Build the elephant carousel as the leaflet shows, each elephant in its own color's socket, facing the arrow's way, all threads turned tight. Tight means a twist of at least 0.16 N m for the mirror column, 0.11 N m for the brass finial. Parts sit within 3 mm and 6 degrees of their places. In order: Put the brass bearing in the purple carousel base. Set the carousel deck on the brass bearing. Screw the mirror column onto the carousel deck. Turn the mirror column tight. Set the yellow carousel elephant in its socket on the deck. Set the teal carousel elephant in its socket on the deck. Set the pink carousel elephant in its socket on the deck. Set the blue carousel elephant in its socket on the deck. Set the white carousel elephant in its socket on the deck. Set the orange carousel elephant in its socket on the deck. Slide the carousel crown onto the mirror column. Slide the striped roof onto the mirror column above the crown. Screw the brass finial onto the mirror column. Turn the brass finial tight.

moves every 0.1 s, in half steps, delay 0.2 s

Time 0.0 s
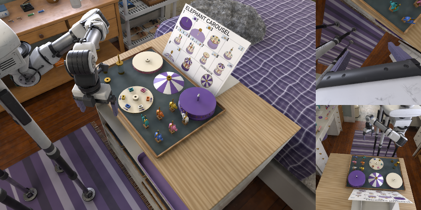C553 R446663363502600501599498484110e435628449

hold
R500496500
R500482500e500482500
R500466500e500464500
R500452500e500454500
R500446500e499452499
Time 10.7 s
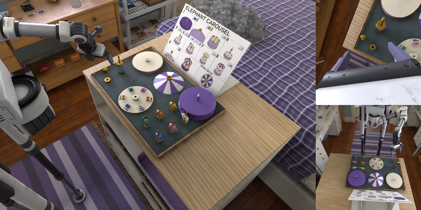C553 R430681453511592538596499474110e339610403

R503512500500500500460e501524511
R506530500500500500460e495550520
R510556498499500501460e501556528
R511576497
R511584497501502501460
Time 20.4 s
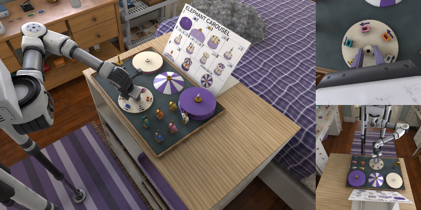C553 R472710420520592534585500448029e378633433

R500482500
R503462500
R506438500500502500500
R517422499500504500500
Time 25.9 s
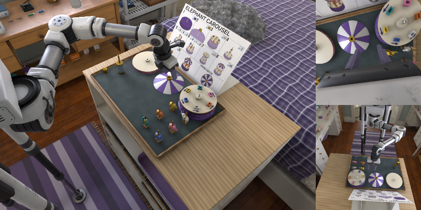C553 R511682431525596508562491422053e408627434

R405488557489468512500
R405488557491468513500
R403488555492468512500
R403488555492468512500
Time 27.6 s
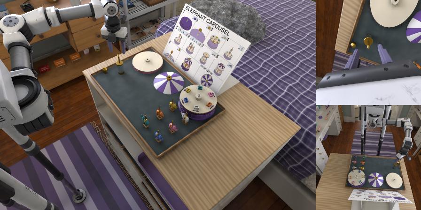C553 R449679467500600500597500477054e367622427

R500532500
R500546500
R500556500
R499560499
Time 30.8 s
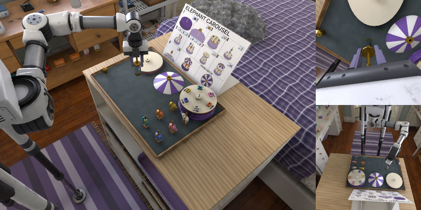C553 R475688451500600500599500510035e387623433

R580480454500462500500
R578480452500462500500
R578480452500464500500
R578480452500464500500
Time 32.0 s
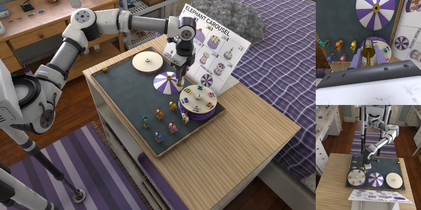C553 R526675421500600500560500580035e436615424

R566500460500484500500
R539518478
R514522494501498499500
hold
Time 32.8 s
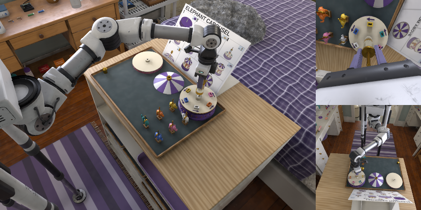C553 R545676410500600500543500590035e454618415

R499506501
R499510501
R500514500
R500516500
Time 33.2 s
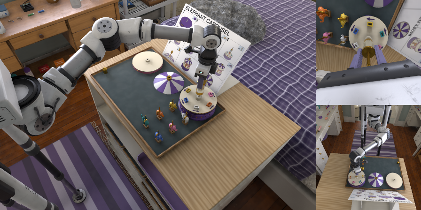C553 R545676410500600500543500590035e454618415

R500516500
R500512500
R500510500
R500508500
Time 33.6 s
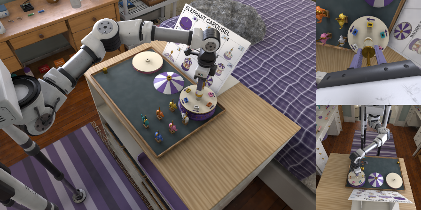C553 R545680410500600500543500590035e454619415

hold
hold
R500504503500546500500
R500504503500592500500
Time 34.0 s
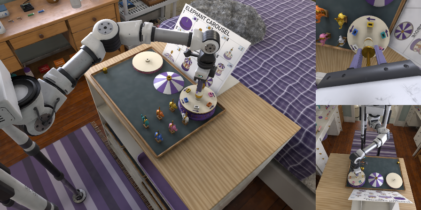C553 R545681410501600500543500590035e454620415

R500504503500612500500
R500504503500614500500
R500504503500614500500
R500504503500614500500
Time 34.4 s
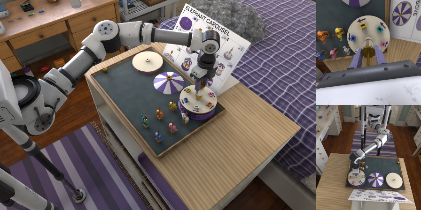C553 R545681410500600500582500557035e454621416

R500504503500614500500
R500504503500614500500
R500504503500614500500
R500504503500614500500
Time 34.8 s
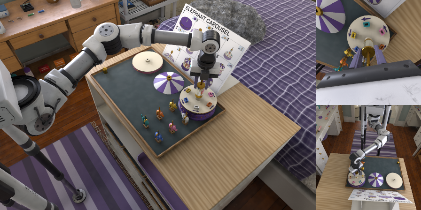C553 R545681410500600500597500477035e454624416

R500504503500614500500
R500504503500614500500
R500504503500614500500
R500504503500614500500
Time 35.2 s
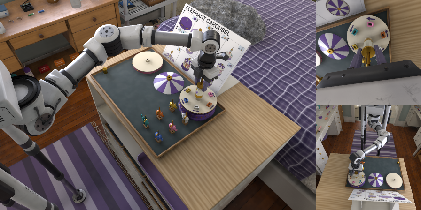C553 R545681410500600500549500413035e454626417

R500504503500614500500
R500504503500614500500
R500504503500614500500
R500504503500614500500
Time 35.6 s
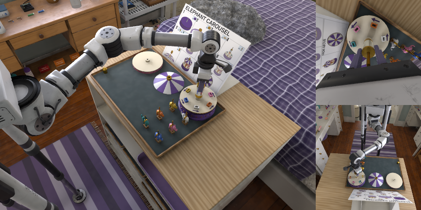C553 R545681410500600500469500405035e455628417

R500504503500614500500
R500504503500614500500
R500504503500614500500
R500504503500614500500
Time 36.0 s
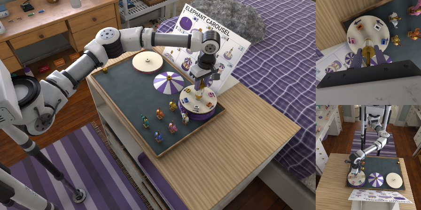C553 R545681410500600500409500459035e455629417

R500504503500614500500
R500504503500614500500
R500504503500614500500
R500504503500614500500
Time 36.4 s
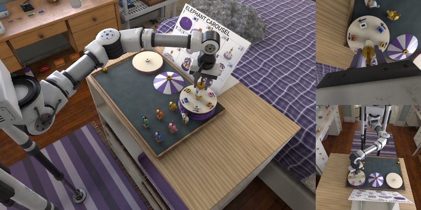C553 R545681410500600500408500540035e455630417

R500504503500614500500
R500504503500606500500
R500504503500568500500
hold
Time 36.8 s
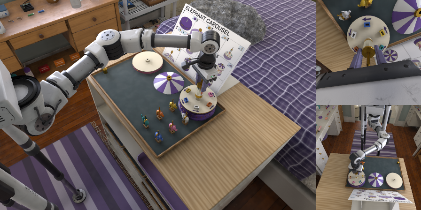C553 R545681410500600500468500595035e455631418

hold
hold
R500504503500500500511
hold
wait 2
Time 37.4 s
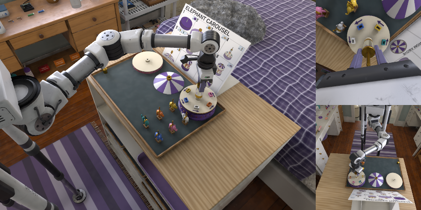C553 R545681410501600500497500600035e455632418

hold
hold
R500500497500476500500
R501500499500432500500
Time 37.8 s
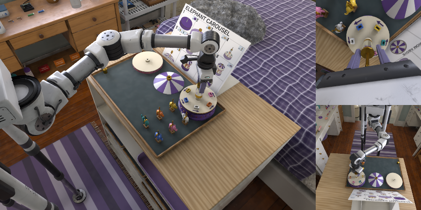C553 R545682410500600500497500600046e454632418

R500500500500400500500
R500500500500388500500
R500500500500386500500
R500500500500388500500e500502500
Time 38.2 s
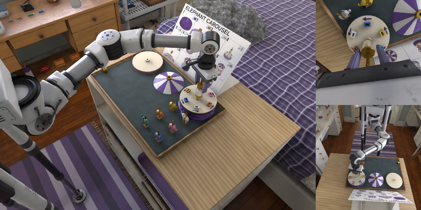C553 R545682410500600500447500585046e454631418

R500500500500388500500
R500500500500386500500
R500500500500386500500
R500500500500388500500
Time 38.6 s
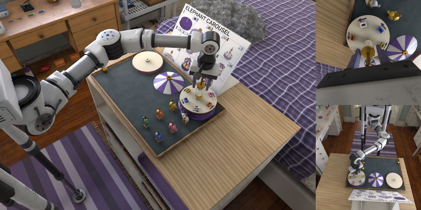C553 R545682410500600500402500517046e455631417

R500500500500388500500
R500500500500386500500
R500500500500386500500
R500500500500388500500
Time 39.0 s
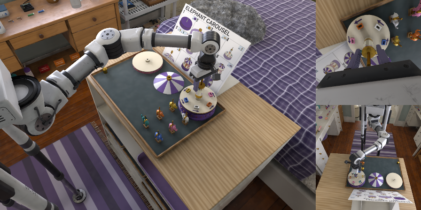C553 R545682410500600500421500439046e455630417

R500500500500388500500
R500500500501388499500
R500498500501386499500
R500498500500386500500
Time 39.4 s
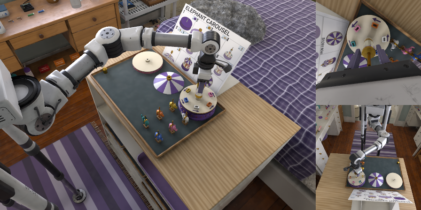C553 R545682410500600500492500400046e455628417

R500500500500388500500
R500502500500388500500
R500500500500386500500
R500500500500386500500
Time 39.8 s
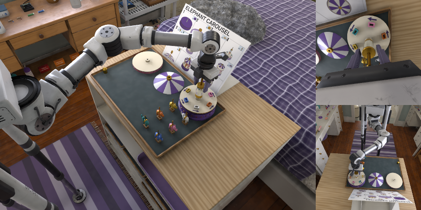C553 R545681410500600500568500427046e454626417

R500498500500388500500
R500500500500388500500
R500500500500388500500e500496500
R500500500500388500500
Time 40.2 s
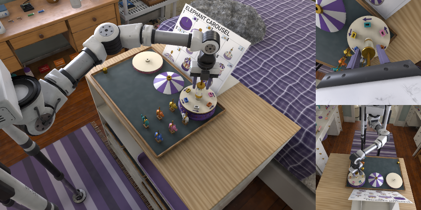C553 R545681410500600500600500502046e454624416

R500500500500386500500
R500500500500386500500
R499500499500412500500
R500500500500456500500
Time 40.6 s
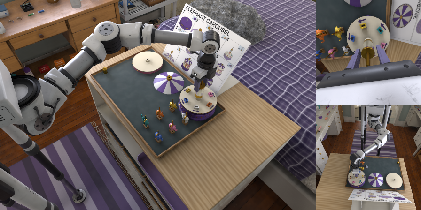C553 R545681410500600500566500575046e454622416

hold
hold
R500500500500502500460
R500500500500500500460
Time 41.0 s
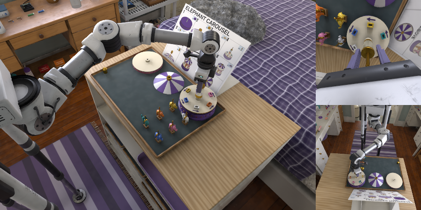C553 R545681410500600500541500591046e454621416

R500500500500500500460
hold
R500500500500500500462
hold
R501500501500526500500
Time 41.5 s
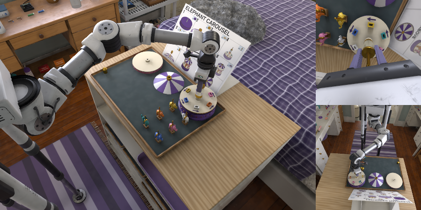C553 R545681410500600500541500591035e454621416

R501500501500570500500
R501500501500600500500
R501500501500612500500
R501500501500614500500
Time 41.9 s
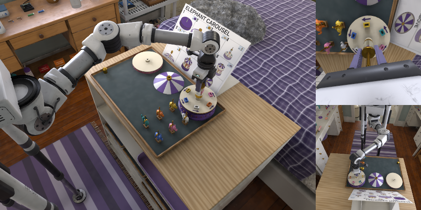C553 R545681410500600500568500573035e454622416

R501500501500614500500
R500500500500612500500
R500500500500612500500
R500500500500614500500
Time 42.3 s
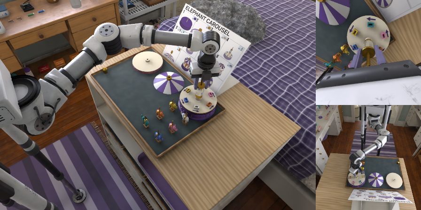C553 R545681410500600500600500499035e454624416

R499500501500614500500
R499500501500614500500
R499500501500612500500
R499500501500612500500
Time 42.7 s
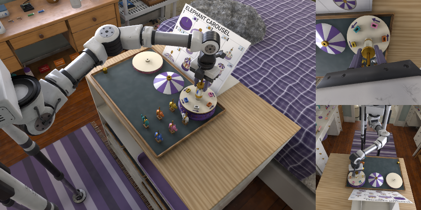C553 R545682410500600500566500425035e454626417

R499500501500614500500
R499500501500614500500
R499500501500612500500
R499500501500612500500
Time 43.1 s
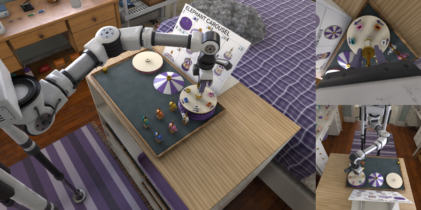C553 R545682410500600500489500401035e454628417

R499500501500614500500
R499500501500614500500
R500500503500612500500
R500500503500612500500
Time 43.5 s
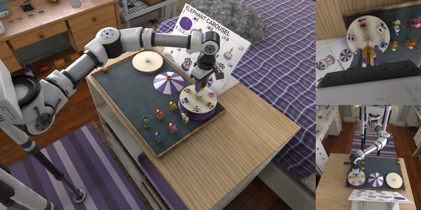C553 R545682410501600500419501441035e454629417

R500500503500614500500
R500500503500614500500
R500500503500612500500
R500500503500612500500
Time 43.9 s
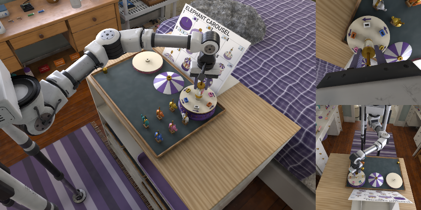C553 R545682410500600500402500520035e454630418

R500500503500612500500
R500500503500614500500
R500500503500614500500
R500500503500588500500
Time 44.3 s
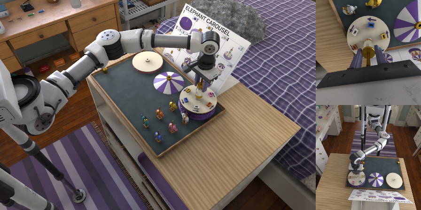C553 R545682410500600500449500586035e454631418

R501500501500544500500
hold
hold
R501500501500498500511
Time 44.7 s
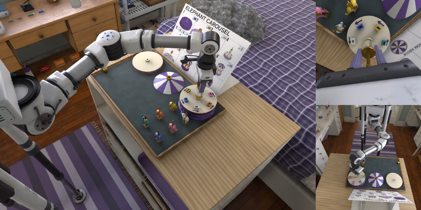C553 R545682410500600500497500600035e455632418

hold
hold
hold
R500500500
hold
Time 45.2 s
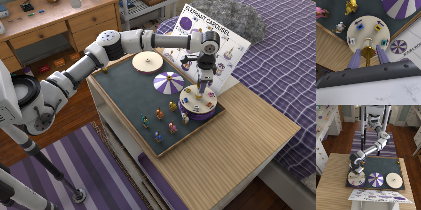C553 R545682410500600500497500600046e455632418

R500500500500492500500
R500500500500454500500
R500500500500412500500
R500500500500392500500
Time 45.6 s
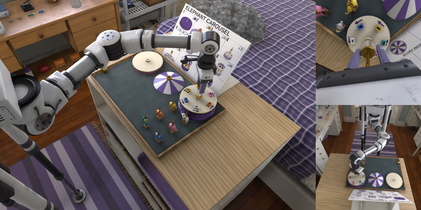C553 R545682410500600500491500600046e455632418

R500500500500388500500e500502500
R500500500500388500500
R500500500500386500500
R500498500500386500500
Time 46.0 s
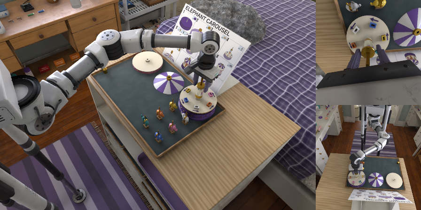C553 R545682410500600500423500564046e455631418

R500500500500388500500
R500502500500388500500
R500500500500386500500
R500500500500386500500
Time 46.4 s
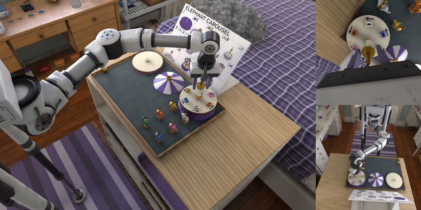C553 R545682410500600500401500486046e454630417

R500500500500388500500
R500500500500388500500
R500500500500386500500
R500500500500386500500
